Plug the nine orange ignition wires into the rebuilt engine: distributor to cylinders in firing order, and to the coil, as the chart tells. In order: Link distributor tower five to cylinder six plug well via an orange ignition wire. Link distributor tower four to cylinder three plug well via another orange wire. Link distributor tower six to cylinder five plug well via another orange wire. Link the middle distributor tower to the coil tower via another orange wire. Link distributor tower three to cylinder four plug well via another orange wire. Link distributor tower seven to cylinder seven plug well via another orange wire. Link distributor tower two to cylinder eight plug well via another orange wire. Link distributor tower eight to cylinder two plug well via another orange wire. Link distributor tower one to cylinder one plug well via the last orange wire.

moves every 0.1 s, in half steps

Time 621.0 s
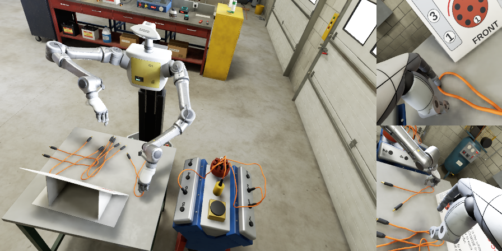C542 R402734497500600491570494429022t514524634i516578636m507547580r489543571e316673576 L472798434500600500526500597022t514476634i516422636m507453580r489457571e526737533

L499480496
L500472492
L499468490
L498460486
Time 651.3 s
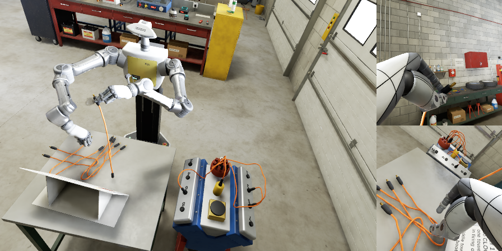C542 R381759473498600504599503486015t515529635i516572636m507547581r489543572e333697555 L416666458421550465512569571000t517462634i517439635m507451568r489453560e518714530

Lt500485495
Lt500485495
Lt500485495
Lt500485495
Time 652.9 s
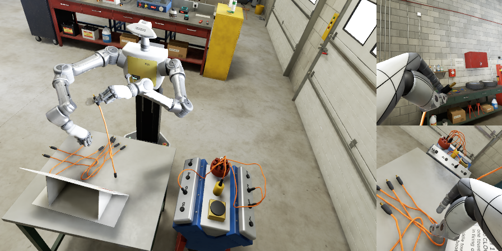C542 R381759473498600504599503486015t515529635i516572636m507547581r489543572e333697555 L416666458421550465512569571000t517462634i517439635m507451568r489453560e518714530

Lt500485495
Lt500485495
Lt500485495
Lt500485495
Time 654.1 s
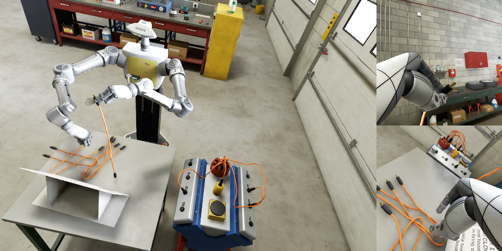C542 R381759473498600504599503486015t515529635i516572636m507547581r489543572e333697555 L416666458421550465512569571000t517462634i517439635m507451568r489453560e518714530

Lt500485495
Lt500485495
Lt500485495
Lt500485495
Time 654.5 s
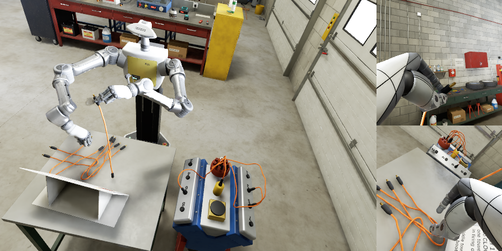C542 R381759473498600504599503486015t515529635i516572636m507547581r489543572e333697555 L416666458421550465512569571000t517462634i517439635m507451568r489453560e518714530

Lt500485495
Lt500485495
Lt500485495
Lt500485495
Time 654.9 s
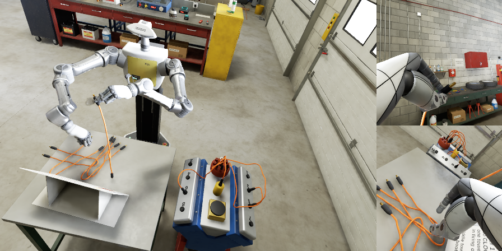C542 R381759473498600504599503486015t515529635i516572636m507547581r489543572e333697555 L416666458421550465512569571000t517462634i517439635m507451568r489453560e518714530

Lt500485495
Lt500485495
Lt500485495
Lt500485495
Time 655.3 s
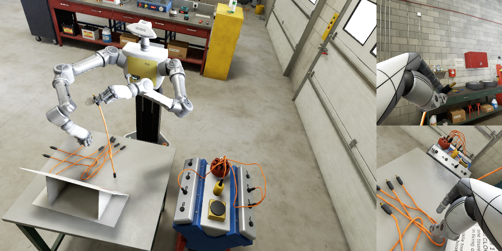C542 R381759473498600504599503486015t515529635i516572636m507547581r489543572e333697555 L416666458421550465512569571000t517462634i517439635m507451568r489453560e518714530

Lt500485495
Lt500485495
Lt500485495
Lt500485495
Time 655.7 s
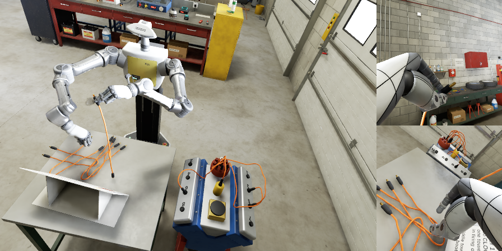C542 R381759473498600504599503486015t515529635i516572636m507547581r489543572e333697555 L416666458421550465512569571000t517462634i517439635m507451568r489453560e518714530

Lt500485495
Lt500485495
Lt500485495
Lt500485495
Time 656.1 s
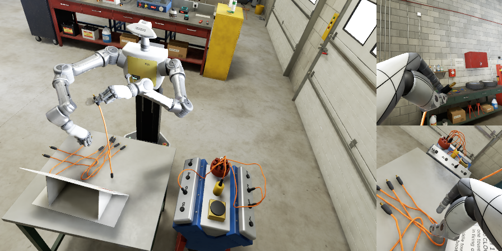C542 R381759473498600504599503486015t515529635i516572636m507547581r489543572e333697555 L416666458421550465512569571000t517462634i517439635m507451568r489453560e518714530

Lt500485495
Lt500485495
Lt500485495
Lt500485495
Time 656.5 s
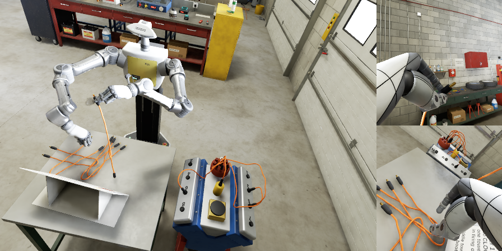C542 R381759473498600504599503486015t515529635i516572636m507547581r489543572e333697555 L416666458421550465512569571000t517462634i517439635m507451568r489453560e518714530

Lt500485495
Lt500485495
Lt500485495
Lt500485495
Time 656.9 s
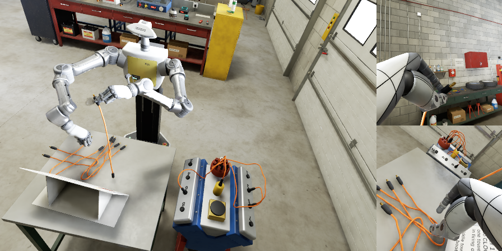C542 R381759473498600504599503486015t515529635i516572636m507547581r489543572e333697555 L416666458421550465512569571000t517462634i517439635m507451568r489453560e518714530

Lt500485495
Lt500485495
Lt500485495
Lt500485495
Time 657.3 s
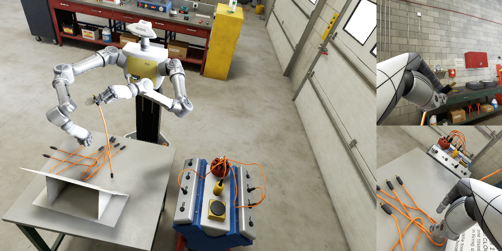C542 R381759473498600504599503486015t515529635i516572636m507547581r489543572e333697555 L416666458421550465512569571000t517462634i517439635m507451568r489453560e518714530

Lt500485495
Lt500485495
Lt500485495
Lt500485495
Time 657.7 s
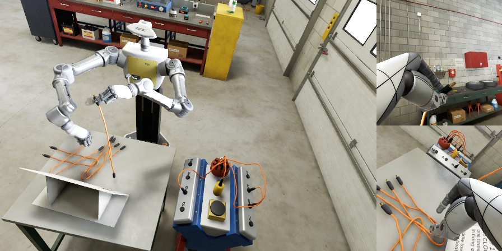C542 R381759473498600504599503486015t515529635i516572636m507547581r489543572e333697555 L416666458421550465512569571000t517462634i517439635m507451568r489453560e518714530

Lt500485495
Lt500485495
Lt500485495
Lt499485495
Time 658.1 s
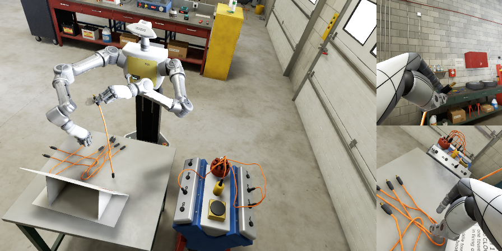C542 R381759473498600504599503486015t515529635i516572636m507547581r489543572e333697555 L416666458421550465512569571000t517462634i517439635m507451568r489453560e518714530

Lt499485495
Lt499485495
Lt499484495
Lt499484495
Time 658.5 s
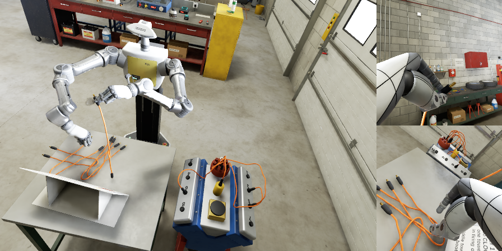C542 R381759473498600504599503486015t515529635i516572636m507547581r489543572e333697555 L416666458421550465512569571000t517462634i517439635m507451568r489453560e518714530

Lt499484495
Lt499485495
Lt499485495
Lt499485495
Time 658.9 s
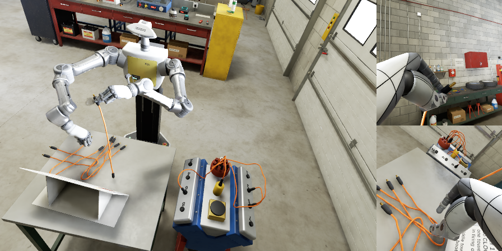C542 R381759473498600504599503486015t515529635i516572636m507547581r489543572e333697555 L416666458421550465512569571000t517462634i517439635m507451568r489453560e518714530

Lt499485495
Lt499485495
Lt499485495
Lt499485495
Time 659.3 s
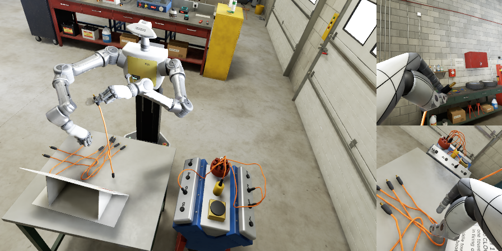C542 R381759473498600504599503486015t515529635i516572636m507547581r489543572e333697555 L416666458421550465512569571000t517462634i517439635m507451568r489453560e518714530

Lt499485495
Lt499485495
Lt499485495
Lt499485495
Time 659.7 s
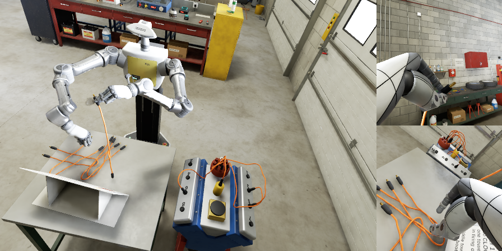C542 R381759473498600504599503486015t515529635i516572636m507547581r489543572e333697555 L416666458421550465512569571000t517462634i517439635m507451568r489453560e518714530

Lt499485495
Lt499485495
Lt499484495
Lt499484495
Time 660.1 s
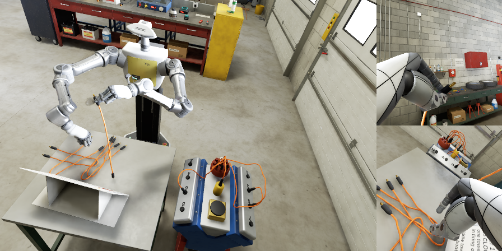C542 R381759473498600504599503486015t515529635i516572636m507547581r489543572e333697555 L416666458421550465512569571000t517462634i517439635m507451568r489453560e518714530

Lt499484495
Lt499485494
Lt499485494
Lt499485494
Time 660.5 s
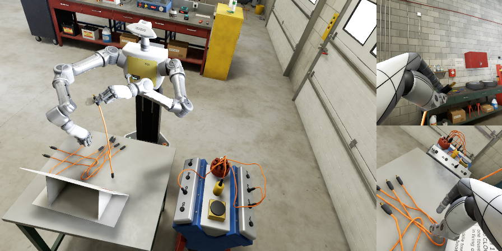C542 R381759473498600504599503486015t515529635i516572636m507547581r489543572e333697555 L416666458421550465512569571000t517462634i517439635m507451568r489453560e518714530

Lt499485495
Lt499485495
Lt499485495
Lt499484495
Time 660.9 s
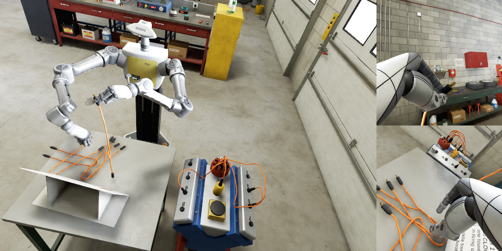C542 R381759473498600504599503486015t515529635i516572636m507547581r489543572e333697555 L416666458421550465512569571000t517462634i517439635m507451568r489453560e518714530

Lt499484495
Lt499484495
Lt499484495
Lt499485495
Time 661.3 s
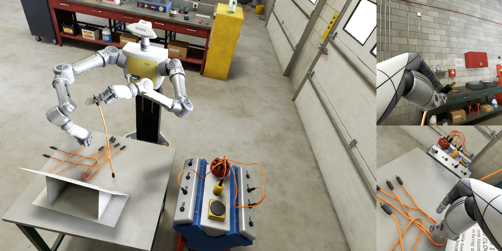C542 R381759473498600504599503486015t515529635i516572636m507547581r489543572e333697555 L416666458421550465512569571000t517461634i517439635m507451568r489453560e518714530

Lt499485495
Lt499484494
Lt499484494
Lt499484494
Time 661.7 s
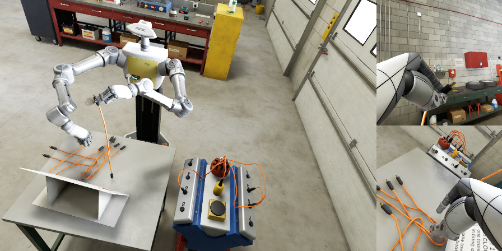C542 R381759473498600504599503486015t515529635i516572636m507547581r489543572e333697555 L416666458421550465512569571000t517461634i517439635m507451568r489453560e518714530

Lt499485495
Lt499485495
Lt499485495
Lt499485495
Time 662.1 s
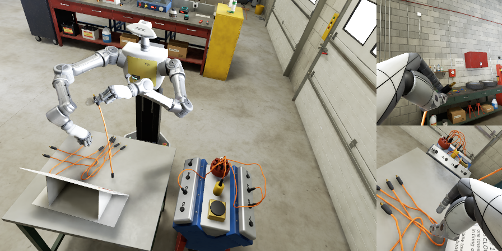C542 R381759473498600504599503486015t515529635i516572636m507547581r489543572e333697555 L416666458421550465512569571000t517461634i517439635m507451568r489453560e518714530

Lt499485495
Lt499485495
Lt499485495
Lt499485495
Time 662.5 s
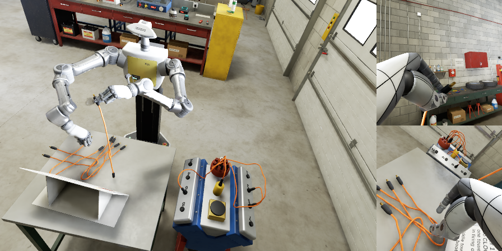C542 R381759473498600504599503486015t515529635i516572636m507547581r489543572e333697555 L416666458421550465512569571000t517461634i517439635m507451568r489453560e518714530

Lt499485495
Lt499485495
Lt499485495
Lt499485495
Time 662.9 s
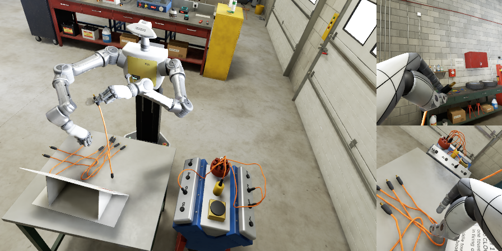C542 R381759473498600504599503486015t515529635i516572636m507547581r489543572e333697555 L416666458421550465512569571000t517461634i517439635m507451568r489453560e518714530

Lt499485495
Lt499485495
Lt499485495
Lt499485495
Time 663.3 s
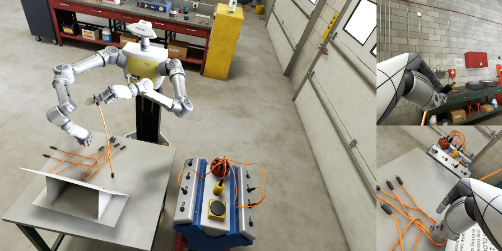C542 R381759473498600504599503486015t515529635i516572636m507547581r489543572e333697555 L416666458421550465512569571000t517461634i517439635m507451568r489453560e518714530

Lt499485495
Lt499485495
Lt499485495
Lt499485495
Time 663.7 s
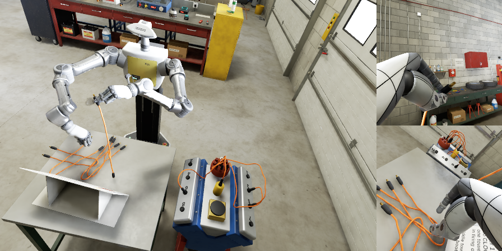C542 R381759473498600504599503486015t515529635i516572636m507547581r489543572e333697555 L416666458421550465512569571000t517461634i517439635m507451568r489453560e518714530

Lt499485495
Lt499485495
Lt499485495
Lt499485495
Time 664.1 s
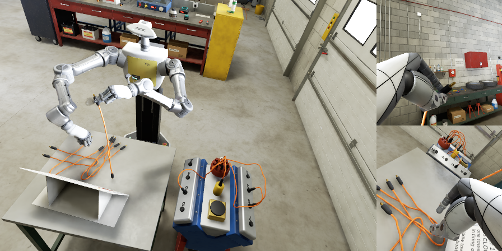C542 R381759473498600504599503486015t515529635i516572636m507547581r489543572e333697555 L416666458421550465512569571000t517461634i517439635m507451568r489453560e518714530

Lt499485495
Lt499485495
Lt499485495
Lt499485495
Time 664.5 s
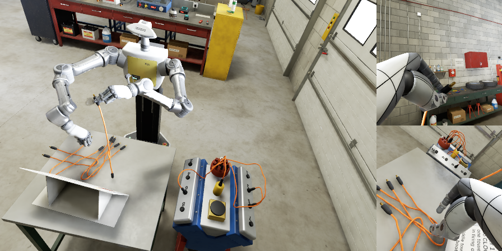C542 R381759473498600504599503486015t515529635i516572636m507547581r489543572e333697555 L416666458421550465512569571000t517461634i517439635m507451568r489453560e518714530

Lt499485495
Lt499485495
Lt498485495
Lt498485495
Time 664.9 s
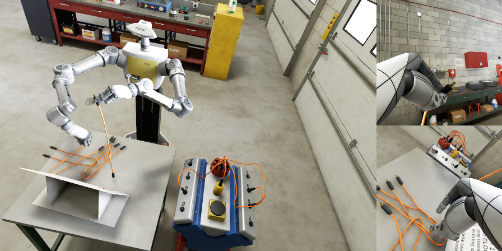C542 R381759473498600504599503486015t515529635i516572636m507547581r489543572e333697555 L416666458421550465512569571000t517461634i517439635m507451568r489453560e518714530

Lt498484495
R503498505 Lt498484495
R508502514504500499500 L504500509t498484494
R516506529506502500500e498500501 L507500519t498484494
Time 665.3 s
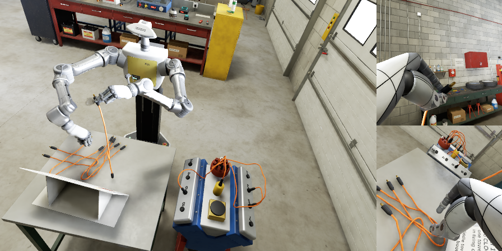C542 R381759474498600505599503486015t515529635i516572636m507547581r489543572e332697555 L416666458421550465512569571000t517461634i517439635m507451568r489453560e518715530

R528514551510504499500e486498508 L512502530t498484494
R536518565512506499500e478500512 L513502536t499484494i503515494
R540522576516508498500e478504518 L510504530t499482493i503517493
R543520578516510498500e477506514 L507502519t499479491i504520491
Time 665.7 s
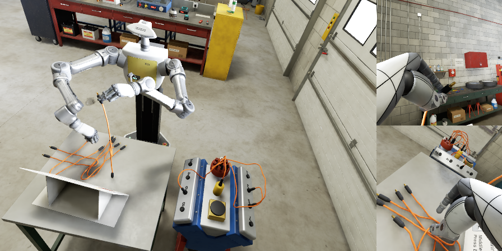C542 R388763486498599513598504482015t515529635i516572636m507547581r489543572e327695559 L418667464421550465512569571000t517461634i518439635m507451568r489453560e521718531

R543524580515510496500e479504514 Lt500477490i504522490
R543526578515510496500e483506513 L502498506t498485495i502514495r500500499
R540532574515512494500e484510510 L501498504t498486495
R538538569513512495500 Lt498485495
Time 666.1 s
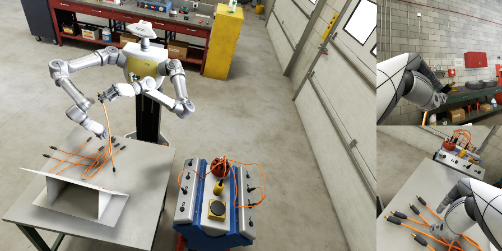C542 R396769502502597524597504475015t515529635i516572636m507547581r489543572e322695563 L419667465421550465512569571000t517461634i518438635m507451568r489453560e521718532

R532548560511512495500 Lt498485495
R525554547509512496500 Lt498485495
R516544531507510496500 Lt498485495r500500501
R509528520 Lt498485495
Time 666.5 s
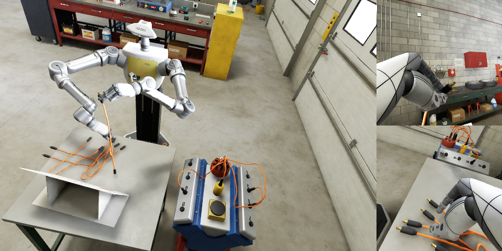C542 R401779512507595531594504467015t515529635i516572636m507547581r489543572e319700564 L419667465421550465512569571000t517461634i518438635m507451568r489453560e521718532

R505512511501502498500 Lt498485495
Lt498485495
R501498502 Lt499485495
Lt499485495i502515494
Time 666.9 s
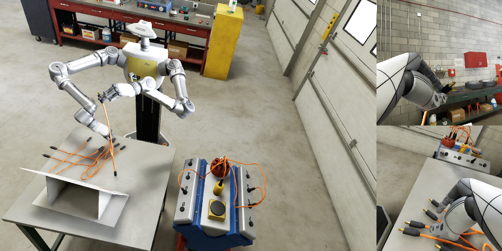C542 R402781513508595531594503467015t515529635i516572636m507547581r489543572e319701565 L419667465421550465512569571000t517461634i518438635m507451568r489453560e521718532

Lt499485495
Lt499485494
Lt498485495
R500498500 Lt498485495
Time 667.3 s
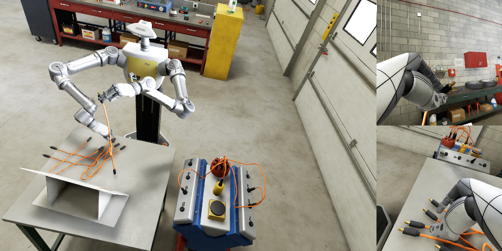C542 R402781513508595531594503467015t515529635i516572636m507547581r489543572e319701565 L419667465421550465512569571000t517461634i518438635m507451568r489453560e521718532

Lt498485495
Lt499485495
Lt499485495
Lt499485495
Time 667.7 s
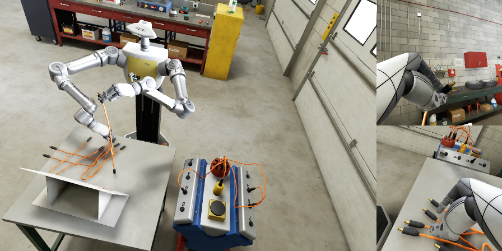C542 R402781513508595531594503467015t515529635i516572636m507547581r489543572e319701565 L419667465421550465512569571000t517461634i518438635m507451568r489453560e521718532

Lt499485495
Lt499485495
Lt499485495
Lt499485495
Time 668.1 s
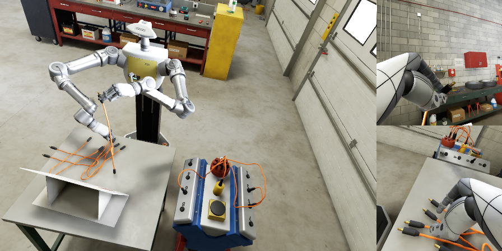C542 R402781513508595531594503467015t515529635i516572636m507547581r489543572e319701565 L419667465421550465512569571000t517461634i518439635m507451568r489453560e521718532

Lt499485495
Lt499485495
Lt499485495
Lt499485495
Lt499485495
Lt499485495
Lt499485495
Lt499485495
Lt499485495
Lt499485495
Lt499485495
Lt499485495
Lt499485495
Lt499485495
